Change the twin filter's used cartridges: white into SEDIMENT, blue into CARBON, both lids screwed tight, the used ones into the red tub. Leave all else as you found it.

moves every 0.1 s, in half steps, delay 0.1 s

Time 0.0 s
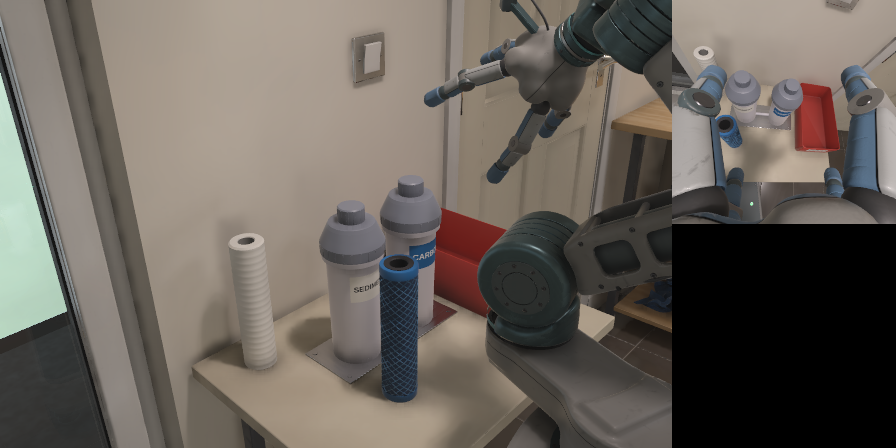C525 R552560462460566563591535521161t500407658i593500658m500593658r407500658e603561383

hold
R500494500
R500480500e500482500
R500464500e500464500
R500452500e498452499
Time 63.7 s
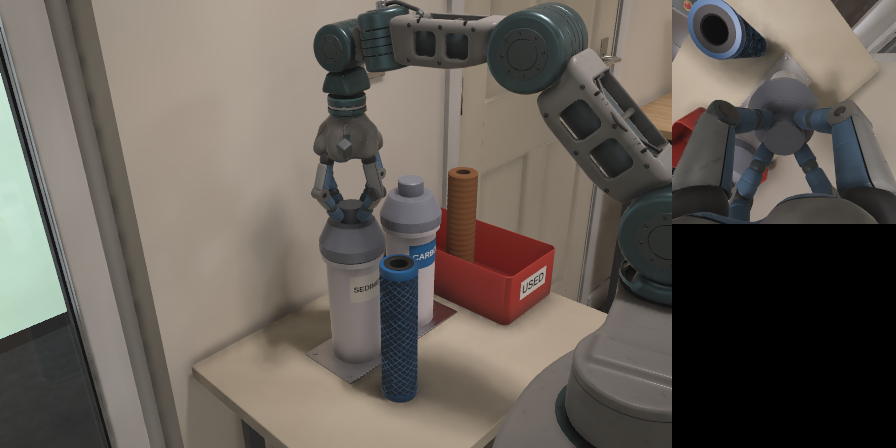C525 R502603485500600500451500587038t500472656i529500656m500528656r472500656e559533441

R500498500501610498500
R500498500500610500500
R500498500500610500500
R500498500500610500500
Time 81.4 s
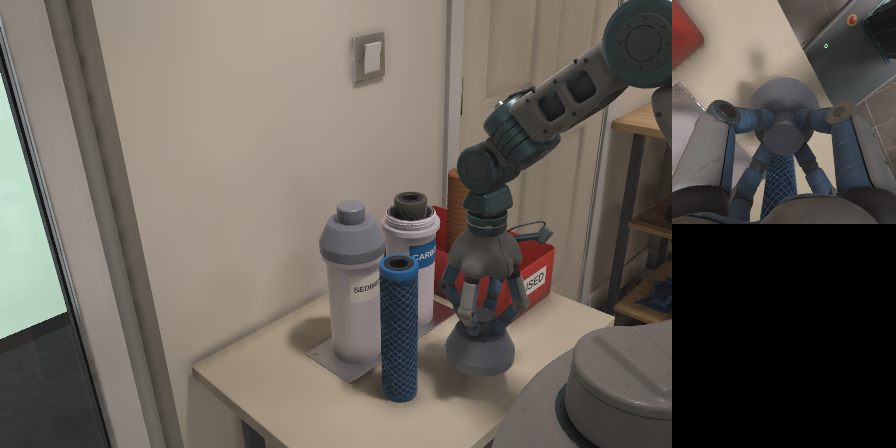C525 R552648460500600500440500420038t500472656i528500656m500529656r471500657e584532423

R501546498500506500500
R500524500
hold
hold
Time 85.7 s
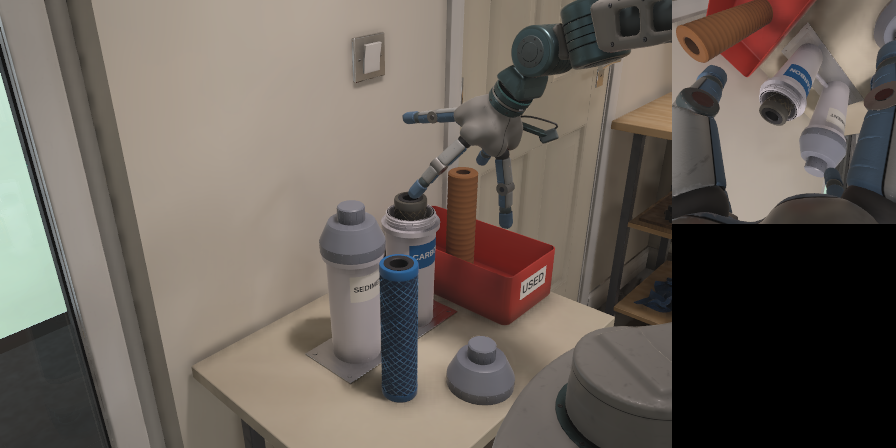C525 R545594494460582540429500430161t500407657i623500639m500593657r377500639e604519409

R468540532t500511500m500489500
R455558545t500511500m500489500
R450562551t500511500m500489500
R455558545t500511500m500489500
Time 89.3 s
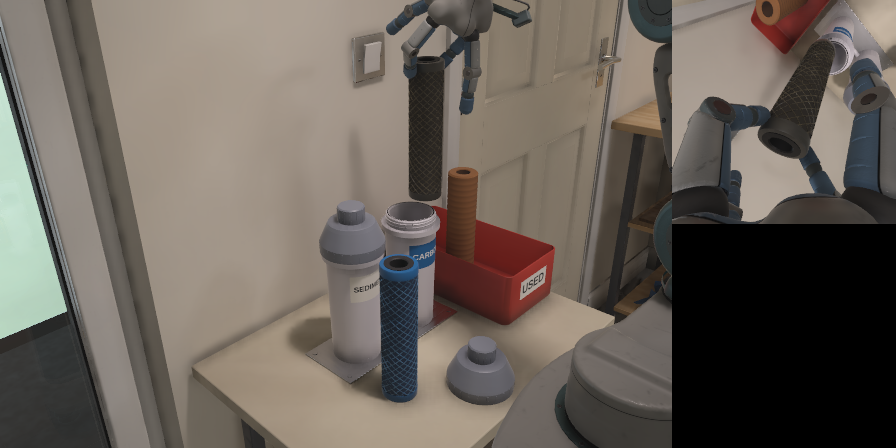C525 R541552514468584544419499442053t500465656i600500654m500537657r402500656e597518425

R588550533501530498500e525506480
R585558531501530498500
R579564529503530499500
R573570528503528499500
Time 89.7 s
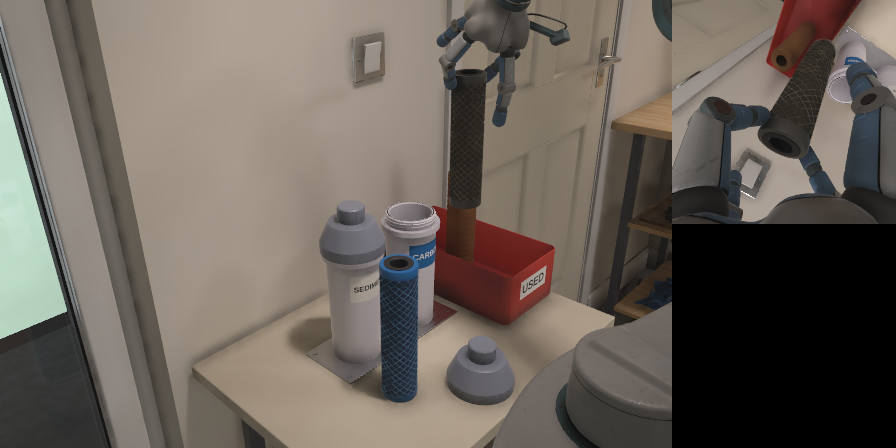C525 R560563521478584550408500461053t500465656i598500655m500537657r402500656e601519422

R569572523503524499500
R556568520503520499500
R537556512502516501500
R517538506502510501500
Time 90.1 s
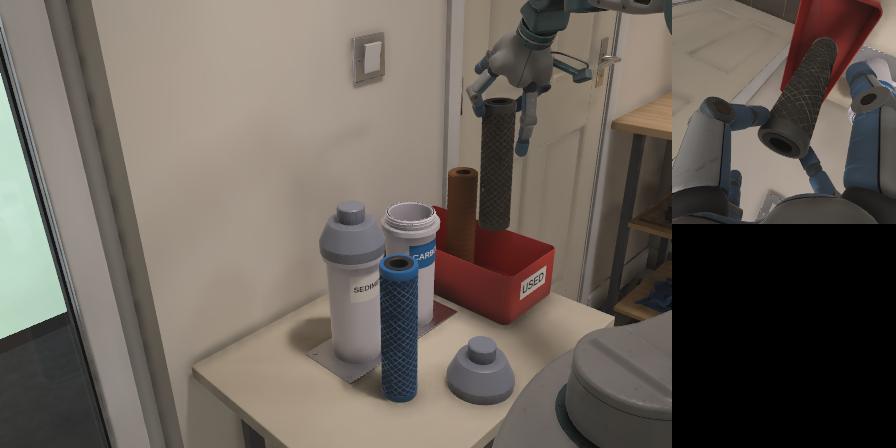C525 R573578526487583554403500477053t500465656i598500655m500537657r403500656e603520422

R504516500
hold
hold
hold
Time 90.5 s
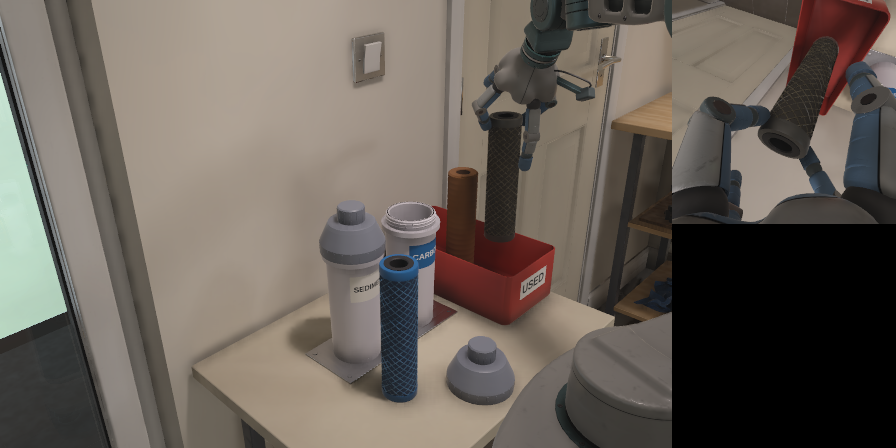C525 R575582526488582555402500480053t500465656i598500655m500537657r403500656e603521422

hold
hold
hold
hold
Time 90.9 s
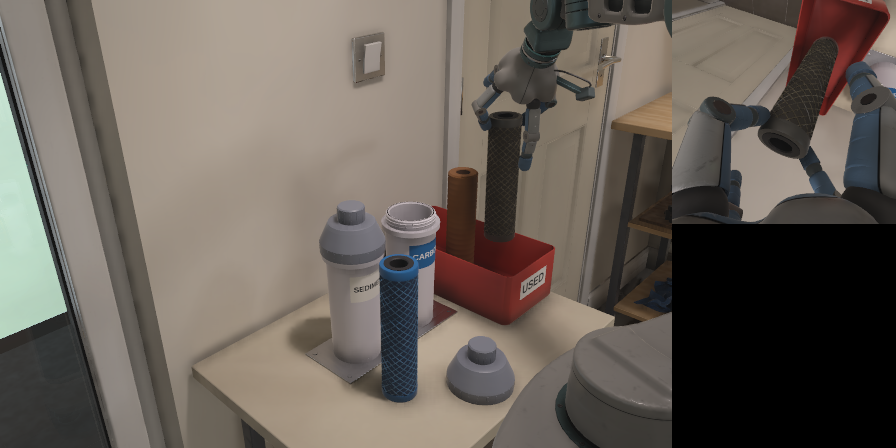C525 R575582526488583555402500480053t500465656i598500655m500537657r403500656e603521422

R499518497
R499540497
R501566498
R500580500e497520515
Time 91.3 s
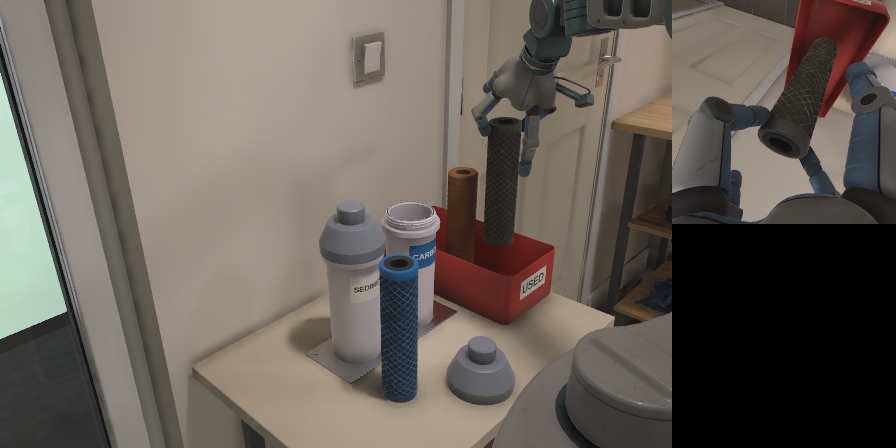C525 R574588526488583555402500480053t500465656i598500655m500537657r403500656e603522423

R501590498e496524517
R501588498t500523491m500461480e497522519
R501576498e494518520
R499558497e494514517
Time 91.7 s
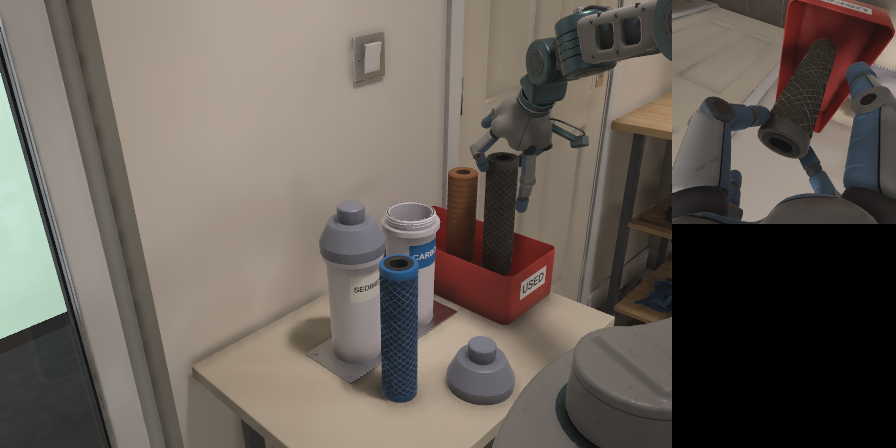C525 R575607526488583555402500480053t500465656i598500655m500537657r403500656e602526427

R499540497e497512512
R501528498502500501500e496510509
R501516498e501506506
Re499500502
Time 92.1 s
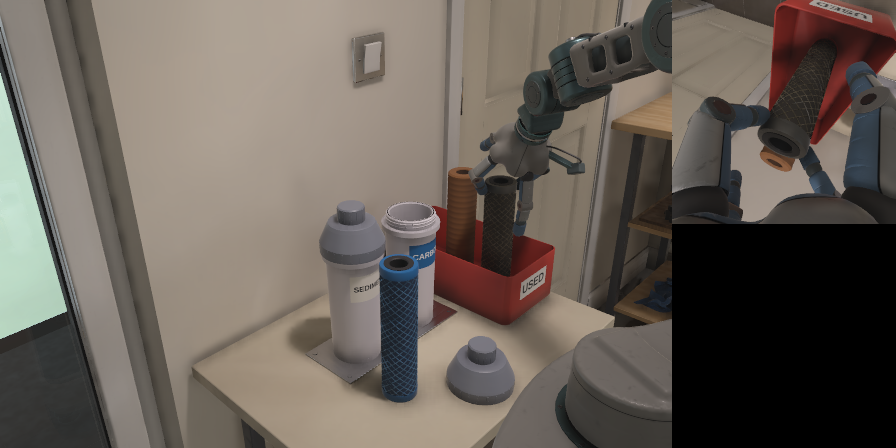C525 R575615526488582556402499480053t500465656i598500655m500537657r403500656e601528429

hold
hold
hold
R500502500t500512496m500479492
Rt500501500m500501500
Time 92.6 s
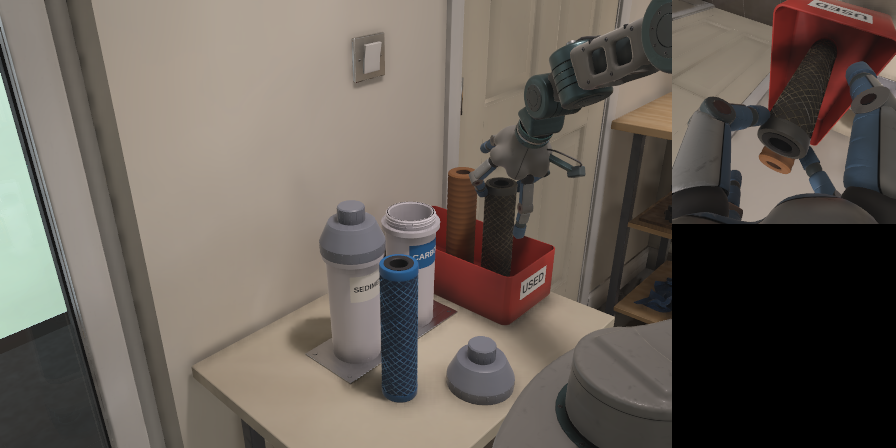C525 R575615526488582556402499480055t500465656i598500655m500538657r403500656e601528429

Rt500498500m500502500
Rt500496500m500504500
Rt500489500i508500496m500509500r492500496
Rt500486501i514500492m500510500r485500491
Rt500491501i515500491m500507500r485500491
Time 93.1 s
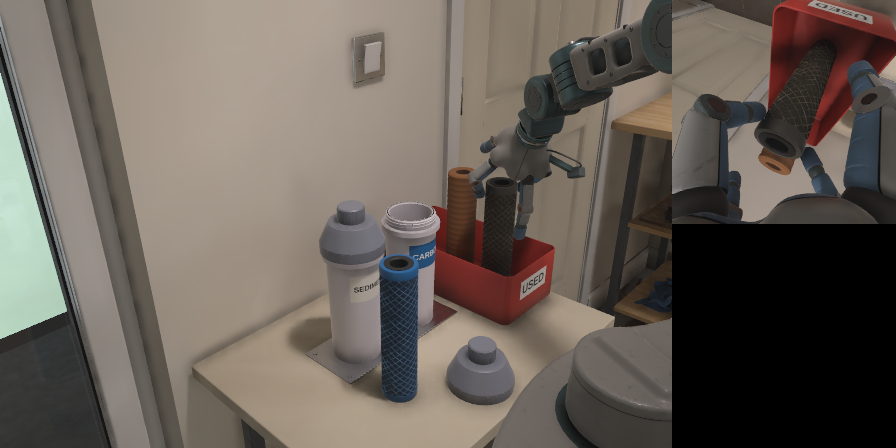C525 R575615526488582556402499480074t500454657i604500652m500546658r396500653e601528429

Ri514500491r486500490
Ri510500493r487500490
Ri509500493r490500492
R501488491i507500494
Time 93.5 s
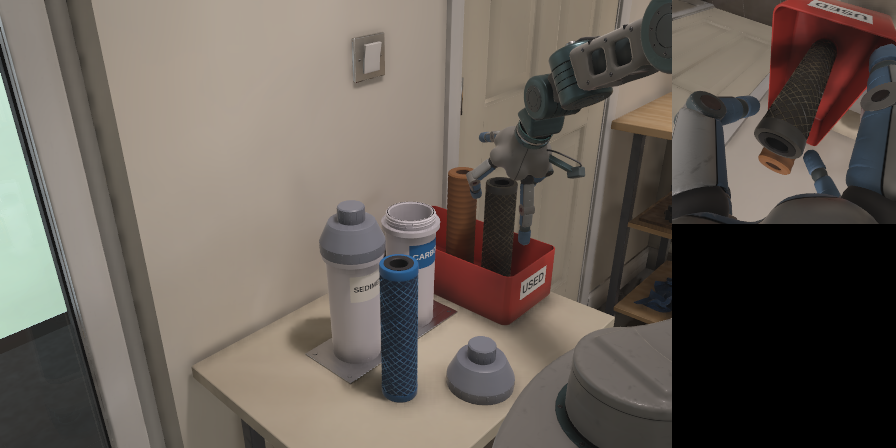C525 R575615526488582556402499480080t500450657i619500643m500549657r379500641e601528429

R505466477r497500497
R505446463498496499500i503500497
R500434455497490498500r499500499
R482432450493480496500
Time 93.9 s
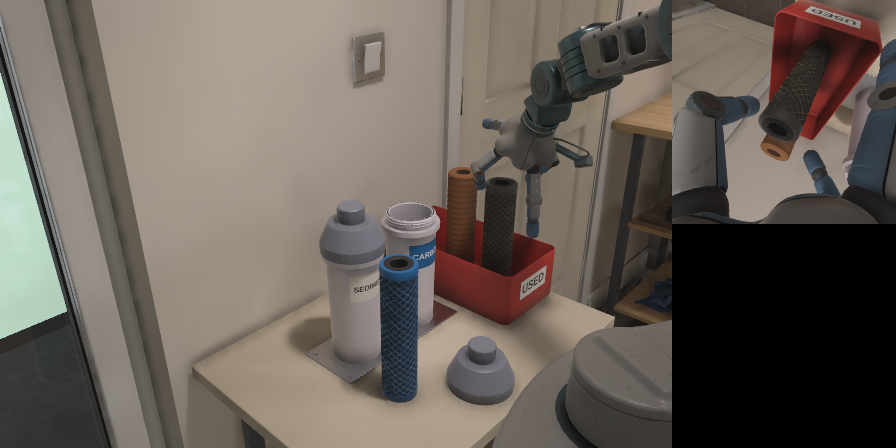C525 R575605520487583555403500477080t500450657i623500638m500549657r377500638e603523421

R459436445492470495500
R440444438490464494500
R427454432490462494500
R424464425492460495500
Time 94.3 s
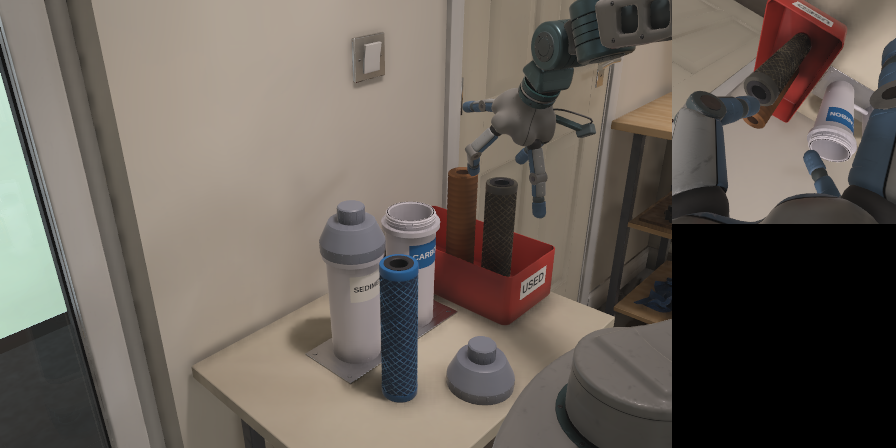C525 R564594507479586546411502455080t500450657i624500638m500549657r376500638e604518412

R423476420493460496500
R424488415493462496500
R423500412494464498500e497498472
R429510411496466500500
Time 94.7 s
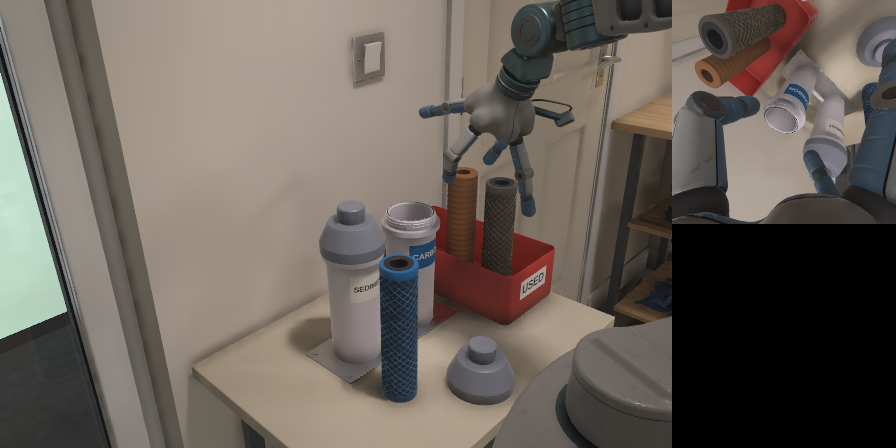C525 R548591489470589535426502432080t500450657i624500638m500549657r376500638e604517406

R434518407497468501500
R437526409497468501500
R440536409496470502500
R446542410498474503500
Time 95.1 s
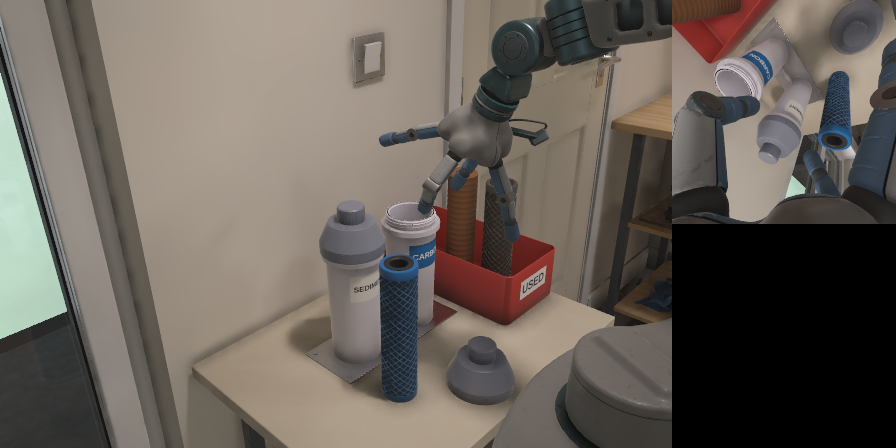C525 R534596470463589526444501417080t500450657i624500638m500549657r376500638e604516401

R451548414499476502500
R460546425499478502500
R473536442499484502500
R485522464499492502500
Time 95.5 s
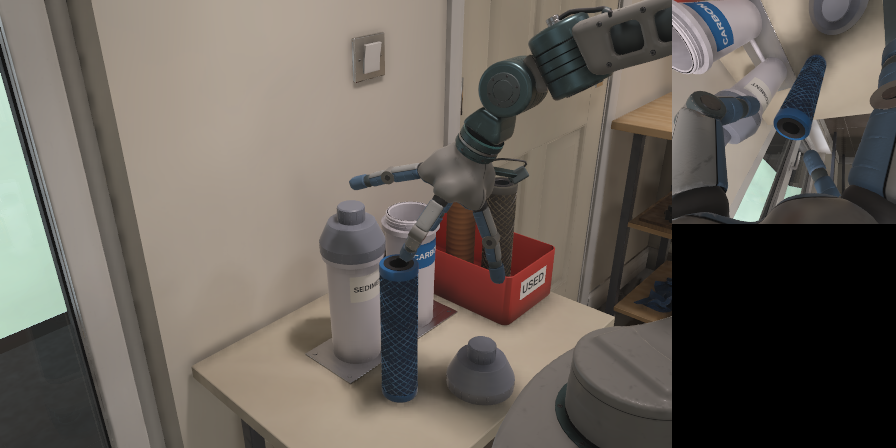C525 R526605454458589520456500410080t500450657i624500638m500549657r376500638e603515400

R493510486499496502500
hold
hold
hold
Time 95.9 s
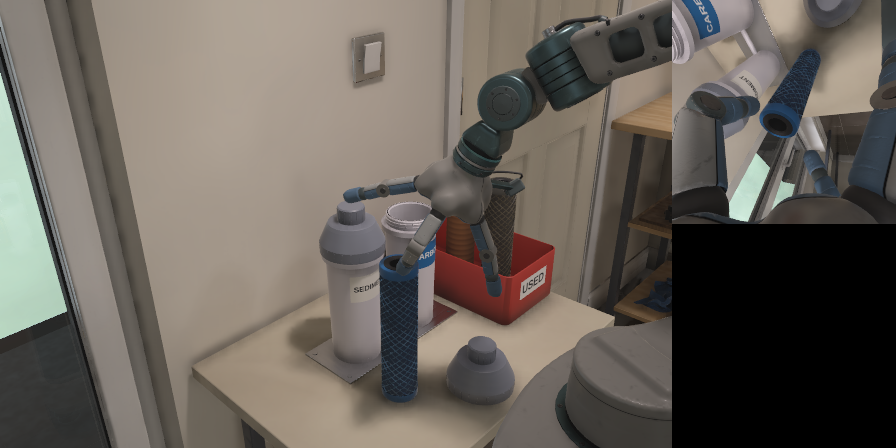C525 R525606452457588519458500409080t500450657i624500638m500549657r376500638e603515400

hold
hold
R502500501
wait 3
R492514505t500502500m500496500
R483526508t500510498i499500502m500486497r504500503
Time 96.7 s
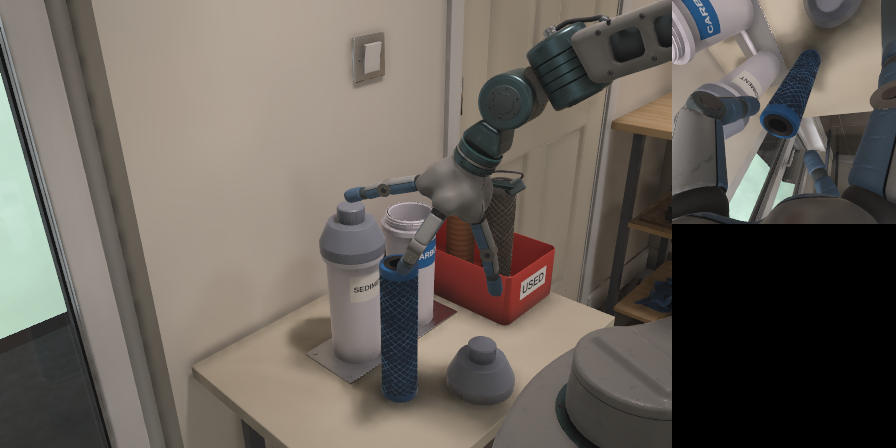C525 R525606452457588519458499409080t500450657i624500638m500549657r376500638e602515401

R479534510t500504499i500500501m500495499r500500501
R478532508t500511498i497500503m500485497r504500503
R481528507t500497501i500500499m500505501r498500498
R483524508i501500499
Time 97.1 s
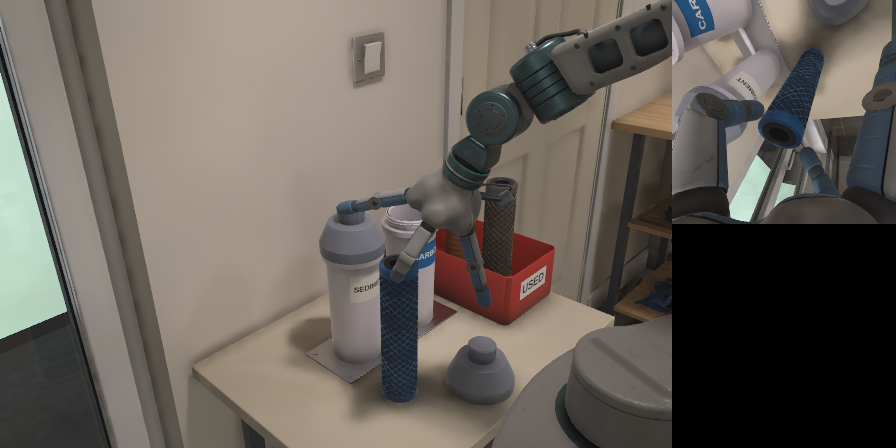C525 R521613454457588519458499409058t500460656i622500640m500537656r379500640e596517406

R491516506m500509502
hold
hold
hold
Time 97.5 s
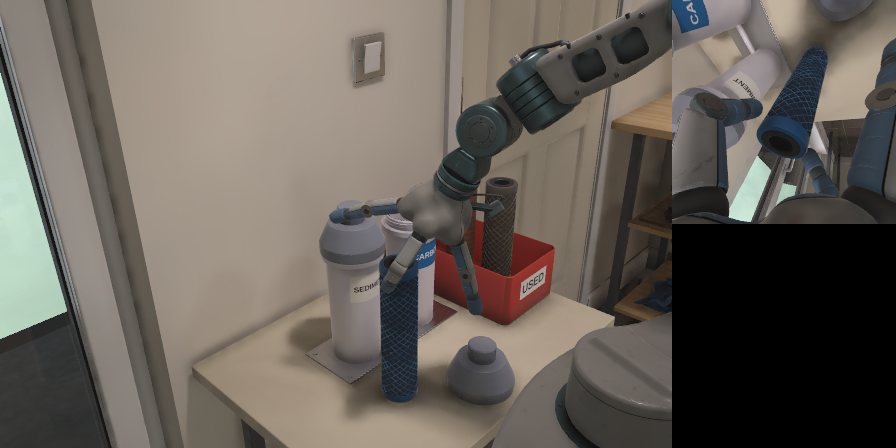C525 R519616455457588519458499409073t500454657i624500638m500545657r376500638e595518408

hold
Rt500511500m500488500
hold
Rt500505500m500497500
Rt500507498i498500502m500488496r501500502
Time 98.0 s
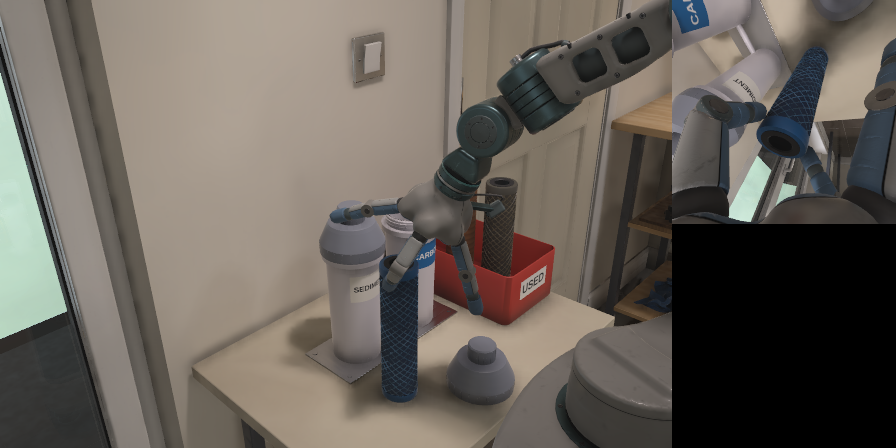C525 R519616455457588519458499409057t500462658i624500638m500538658r376500638e595518408

Rt500517493i494500506m500473488r504500503
Rt500525489m500461480r507500506
R500484500t500525489i493500506m500461480r507500506
R500458500i493500506m500461480r507500505
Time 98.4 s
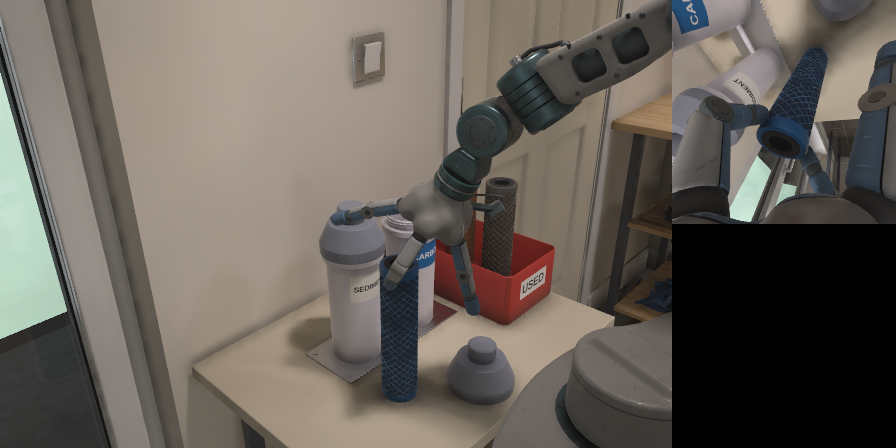C525 R519616455457588519458499409053t500464656i619500643m500536657r381500642e595517407

R503426507i493500505r507500505
R509402515500502500500i494500504m500460479r507500505
R513392528500504500500i496500503r507500505
R518390538501508498500i494500504r507500505
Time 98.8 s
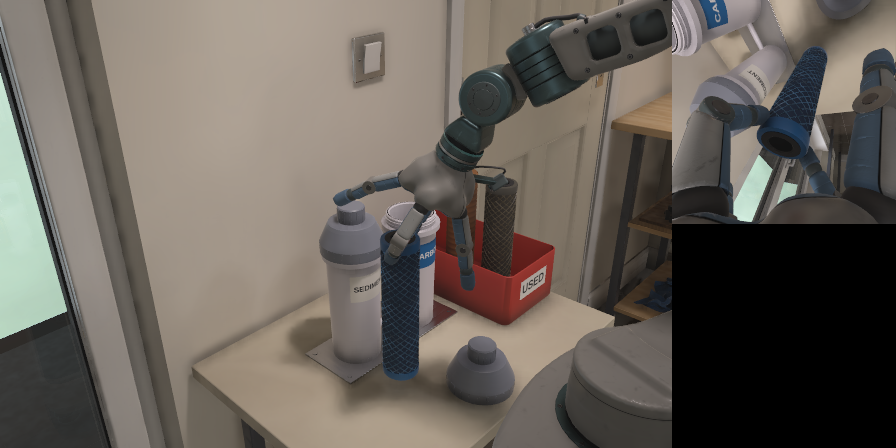C525 R520600457458588520457500410053t500465656i611500649m500536657r389500648e602515404

R522394547499510497500r507500504
R522398555498514499500i498500501r507500504
R523402560498516499500i499500501
R523404565498518499500i498500501r505500502
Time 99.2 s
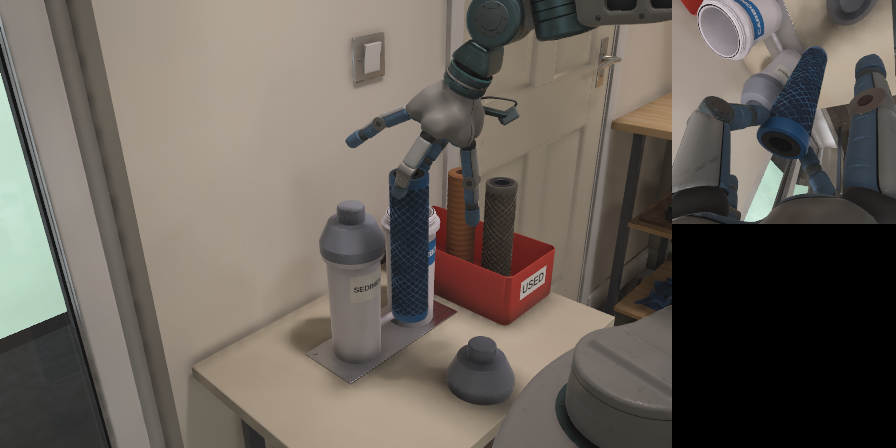C525 R525578467460589523450499414053t500465656i606500652m500536657r397500654e604514405

R524408570501522498500
R523414575501526498500i500500499r503500501
R519422581500528500500i499500501
R515432591500530500500i496500502e462512559
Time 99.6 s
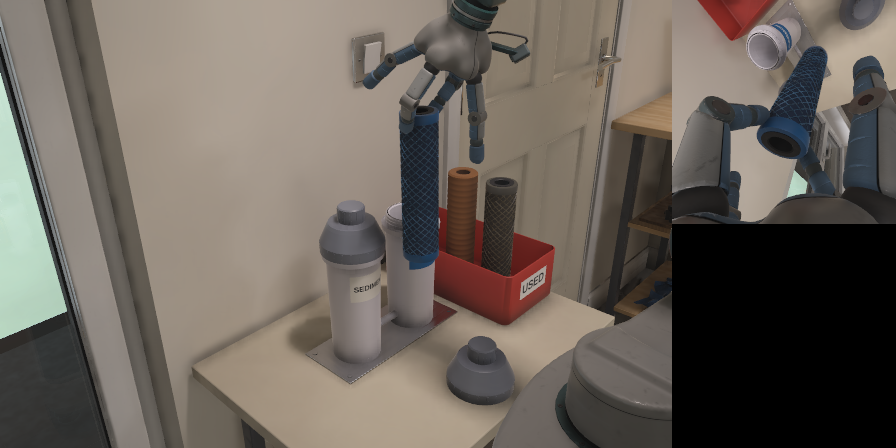C525 R530560482465589528436500423053t500465656i605500652m500536657r402500655e599515413

R508450598503534499500e454520563
R497476600503536499500i500500499e444518561
R487500587503532502500i499500500e445512552
R481516566503526502500i497500501e457510534
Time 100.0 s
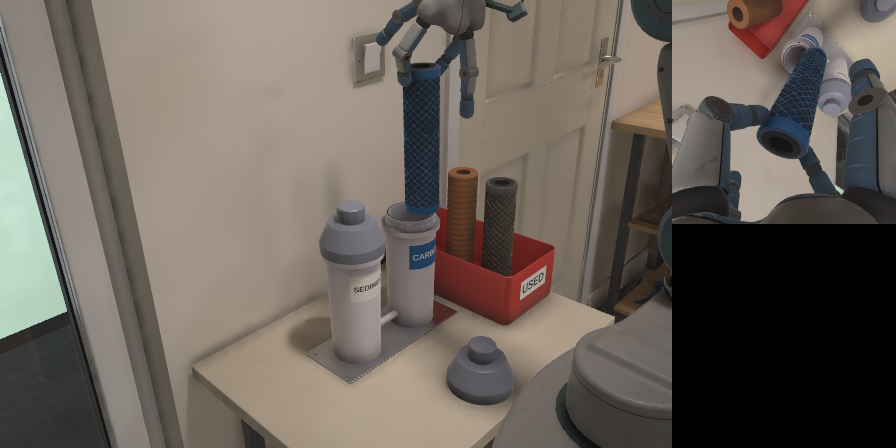C525 R532551502473589536420500440053t500464656i602500654m500536657r402500655e589519426

R488516537504518500500i495500502
R494508513
R498504503
hold
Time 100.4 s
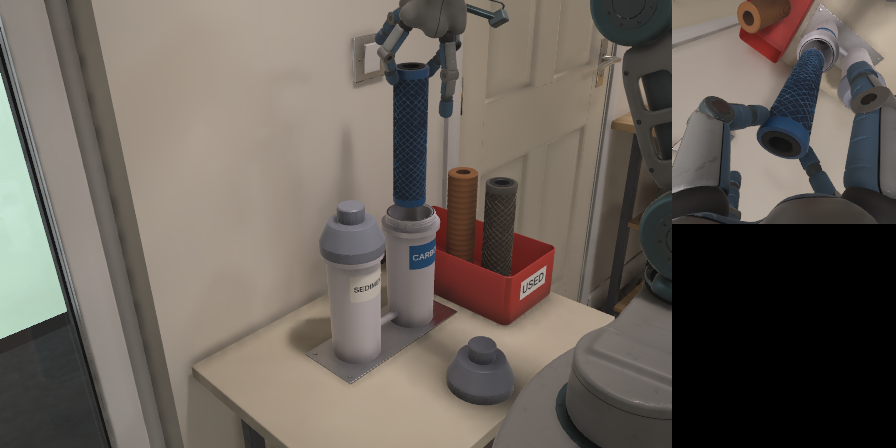C525 R529554510476589540414500449053t500465656i598500655m500536657r402500655e585519429

hold
hold
hold
hold
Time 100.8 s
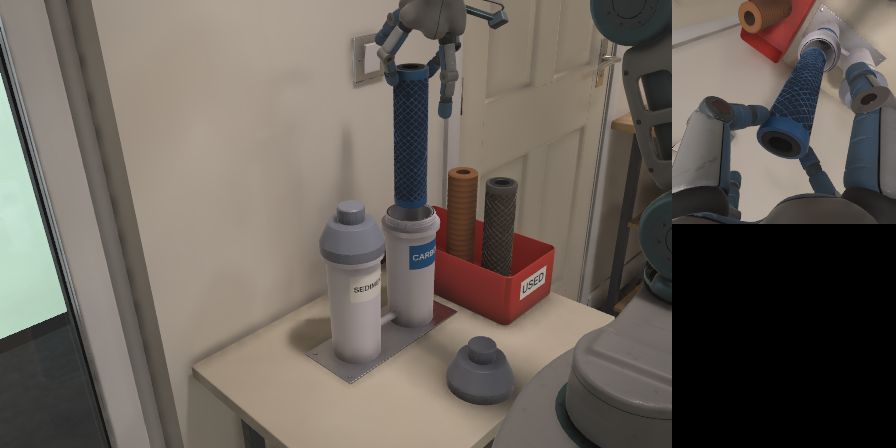C525 R529554510476588540414500449053t500465656i597500655m500536657r402500655e585519428

R498498499
hold
hold
R501498498
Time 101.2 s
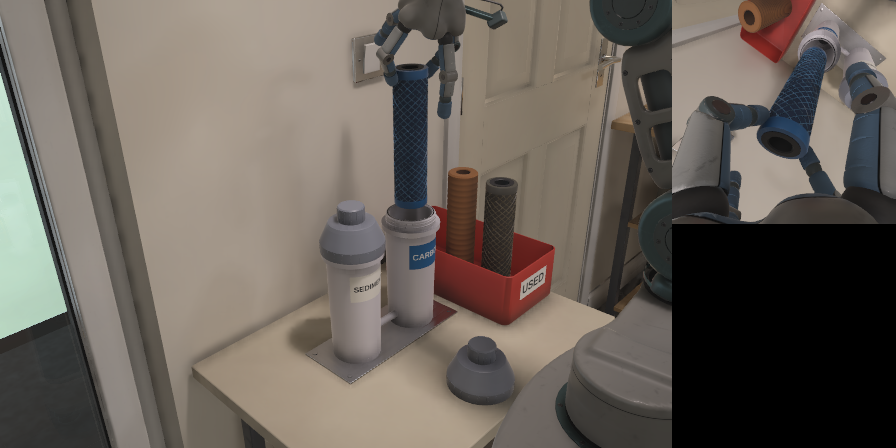C525 R529554510476588540414500449053t500465656i597500655m500536657r402500655e585519428

hold
R500502500
R500522500499500502500
R500546500
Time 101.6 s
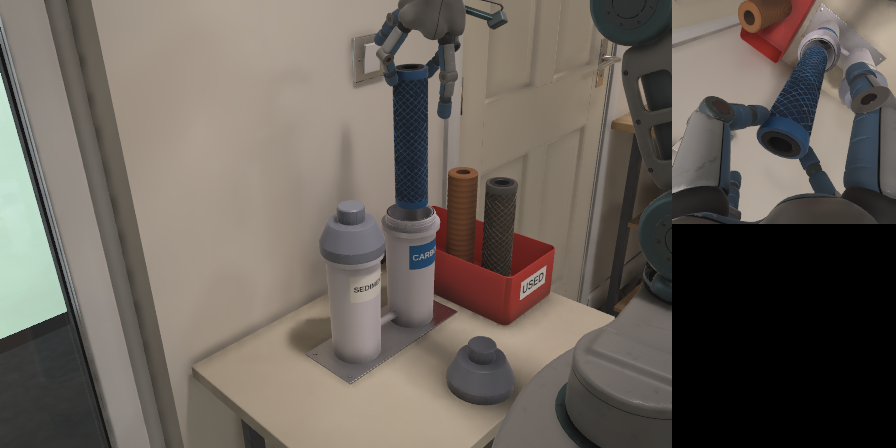C525 R529555510476588540414500449053t500465656i597500655m500536657r402500655e585519428

R501568498
R501584498
R501598498
R501606498
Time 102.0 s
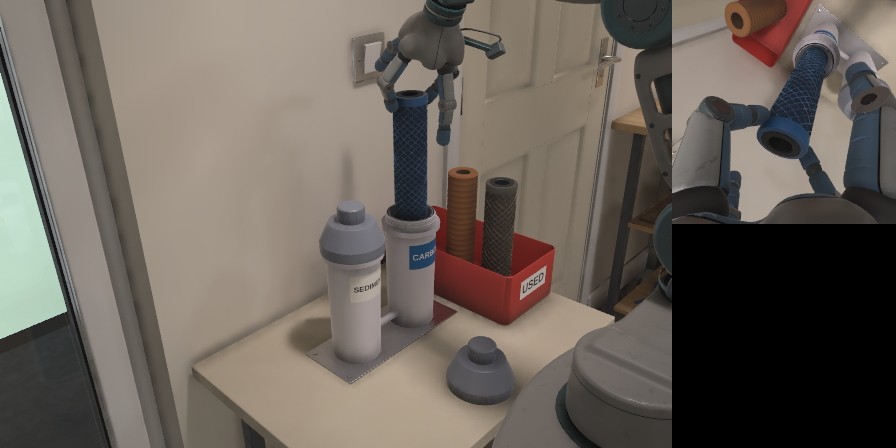C525 R529571510476589540414500449053t500465656i597500655m500536657r402500655e588520426

R501610498
R499612497e495524504
R501606498e492528509
R501598498e490524512
